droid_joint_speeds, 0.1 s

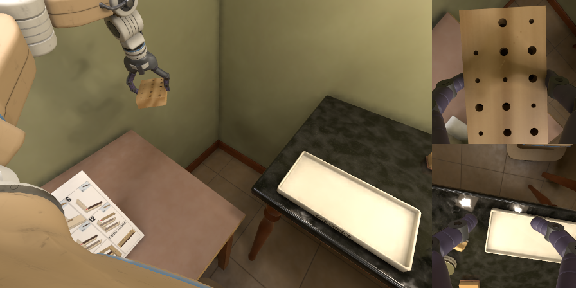R joints 136 37 -119 123 -71 30 82, 325 -260 416, 0 0 -100, 0 100 0, 62, tips 0 -40 146, 0 39 146. L joints 107 50 -116 57 -73 7 -133, 499 548 333, 23 13 -97, 63 -77 5, 82, tips 0 51 146, 0 -48 146. Torso joints 651. Base. Camera 84 42 738, 57 35 -74, 52 -86 0

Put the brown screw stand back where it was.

[0.00, 0.00, 0.00, 0.00, 0.00, 0.00, 0.01, 0.51, 0.000, 0.000, 0.000, 0.000, 0.000, 0.000, -0.06, 0.19, 0.04, 0.21, 0.05, -0.13, 0.17, 0.46, 0.000, 0.000, 0.000, 0.000, 0.000, 0.000, 0.000, 0.000, 0.000, 0.00]
